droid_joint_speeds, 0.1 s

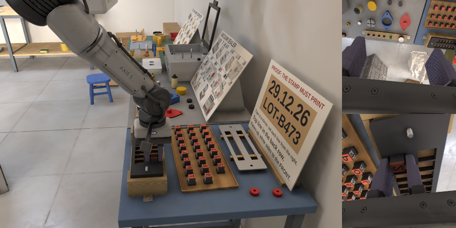R joints 27 87 -82 109 62 -41 122, 245 -514 82, 0 0 -100, -100 -6 0, 23. L joints 97 8 -82 97 98 -98 90, 444 -63 483, 0 0 -100, 0 -100 0, 94. Torso joints 416. Base. Camera 274 -1141 546, 3 88 -48, 100 -3 0

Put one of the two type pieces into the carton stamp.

[0.00, 0.00, 0.00, 0.00, 0.00, 0.00, 0.00, 0.65, 0.00, 0.00, 0.00, 0.00, 0.00, 0.00, 0.00, 0.00, 0.000, 0.000, 0.000, 0.00]
